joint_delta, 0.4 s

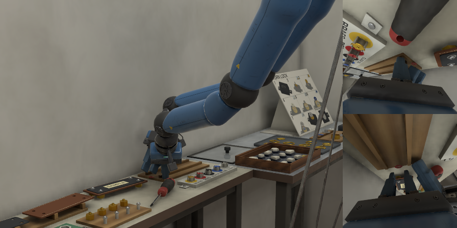R joints 3 29 43 37 -69 -91, 612 -117 38, 15 56 -82, -97 26 0, 25. L joints -28 26 47 27 -47 -50, 560 -124 26, 25 -51 -82, 90 44 0, 0. Torso joints 785. Base. Camera -159 1486 504, 39 -91 -16, -92 -40 -1

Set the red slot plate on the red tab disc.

R500517456504519486500 L499510469506513491501 B500500500
